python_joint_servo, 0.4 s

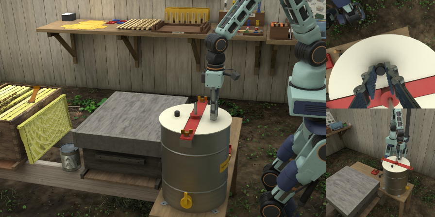R joints -30 25 7 112 -4 44 40, 391 263 391, -1 0 -100, 1 100 0, 21. Torso joints 373. Base. Camera 232 1605 1000, 24 -88 -40, -97 -25 -2
arm.servo_j([-0.518, 0.436, 0.128, 1.948, -0.068, 0.767, 0.693])
arm.gripper.move(0.021)
torso.move(0.373)
base.move(0.000, 0.000, 0.000)

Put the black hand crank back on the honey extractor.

arm.servo_j([-0.518, 0.432, 0.128, 1.949, -0.067, 0.770, 0.692])
arm.gripper.move(0.038)
